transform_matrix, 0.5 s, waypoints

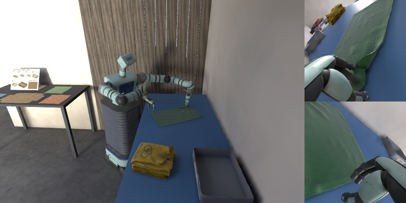R 438 42 84, -1 0 -100, 99 10 -1, 30, tips 13 18 104, 18 61 105, 3 61 105. L 576 442 39, -2 1 -100, -47 88 2, 42, tips 13 -18 104, 18 -86 105, 3 -57 106. Base. Camera 1492 -1007 848, -64 64 -42, 72 70 -2
right matrix: -0.105 0.994 -0.013 0.438 0.995 0.105 0.004 0.042 0.005 -0.012 -1.000 0.084; gripper: 0.030; thumb: 0.013 0.018 0.104; index: 0.018 0.061 0.105; middle: 0.003 0.061 0.105
left matrix: -0.882 -0.472 -0.019 0.576 -0.472 0.882 0.009 0.442 0.012 0.017 -1.000 0.039; gripper: 0.042; thumb: 0.013 -0.018 0.104; index: 0.018 -0.086 0.105; middle: 0.003 -0.057 0.106
base: 0.000 0.000 0.000

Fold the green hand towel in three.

right matrix: -0.105 0.994 -0.013 0.438 0.994 0.105 0.004 0.042 0.005 -0.012 -1.000 0.084; thumb: 0.013 0.017 0.104; index: 0.018 0.062 0.105
left matrix: -0.882 -0.472 -0.019 0.570 -0.472 0.882 0.009 0.438 0.012 0.017 -1.000 0.099; gripper: 0.041
